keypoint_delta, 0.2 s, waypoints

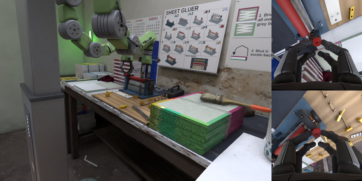R 69 186 1095, -5 100 0, 4 0 -100, 20, tips 18 -18 146, 18 17 146, -18 11 144, -18 -10 144. L -64 185 1283, -1 100 5, -98 0 -22, 19, tips 19 18 146, 18 -17 146, -18 -10 144, -18 11 144. Base. Camera 1185, 1 25 97, 100 -5 0

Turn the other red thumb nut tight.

R501499506514501489488501523t500506498i500492498m500500500r500501500 L506500499520500516489501485t500496498i500508497m500500500r500500500 B500500500
